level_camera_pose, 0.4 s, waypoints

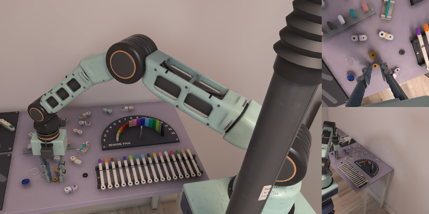R -282 825 713, 0 100 0, 100 0 8, 28. Base. Camera 1626, 5 58 81, 100 -9 0
R429706428500600500600500508028 B500500500

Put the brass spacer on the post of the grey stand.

R429707428500600500600500507018
